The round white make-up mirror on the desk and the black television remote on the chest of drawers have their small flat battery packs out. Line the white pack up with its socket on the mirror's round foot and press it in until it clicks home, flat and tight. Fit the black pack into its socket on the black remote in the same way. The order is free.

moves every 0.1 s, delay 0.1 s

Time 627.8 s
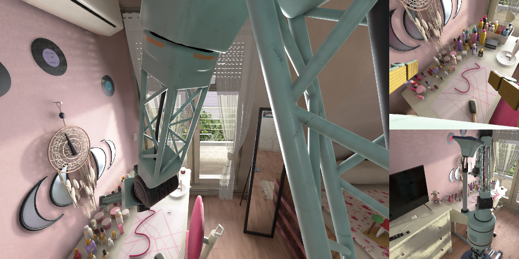C520 R434614368448568553583523552176e515453283

hold
B503500500
B512500500
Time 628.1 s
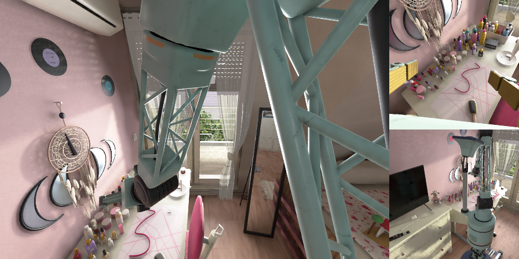C520 R434614368448568553583523552176e515453282

B524500500
B535500500
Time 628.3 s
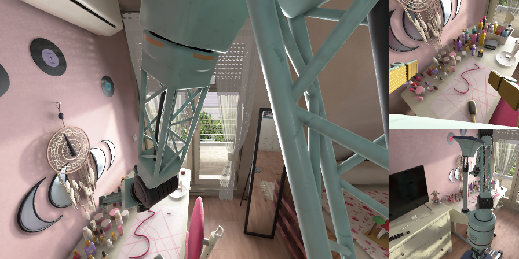C520 R434614368449567553583522552176e515453282

B545500500
B553500499
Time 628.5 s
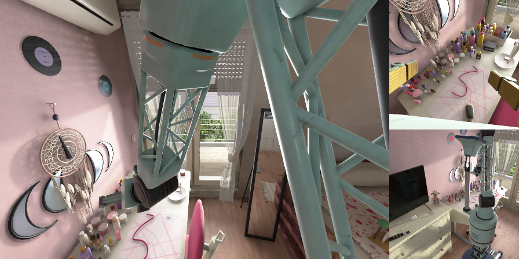C520 R434614368449568553583523552176e515453280

B558500499
B560500500
